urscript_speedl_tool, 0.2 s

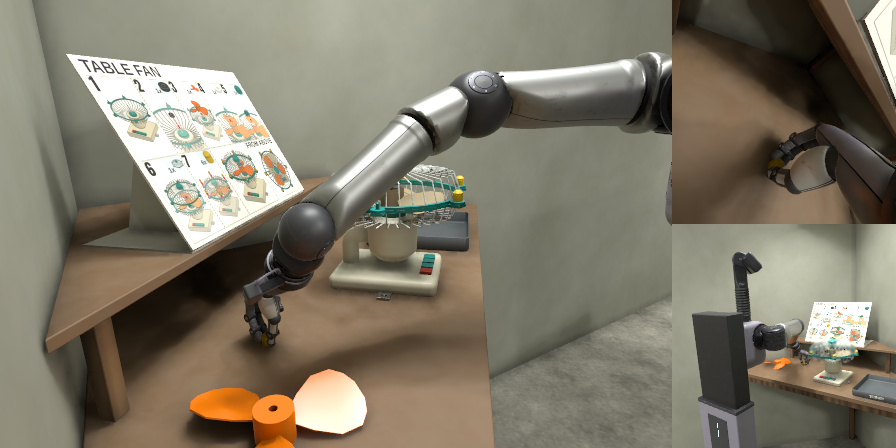R -116 323 551, 0 100 0, -68 1 73, 8, tips 12 30 104, 19 50 105, 5 51 105, -9 36 47. Base. Camera 1096, -1 27 96, 100 4 0

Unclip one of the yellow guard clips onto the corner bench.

speedl(in_tool([0.000, 0.000, 0.000, 0.00, 0.00, 0.00]), a=5)
rq_move(255)
set_thumb([-0.006, -0.028, 0.010])
set_index([0.005, 0.011, 0.003])
set_middle([0.001, 0.019, 0.010])
set_ring([0.000, 0.000, 0.000])
set_base([0.000, 0.000, 0.00])
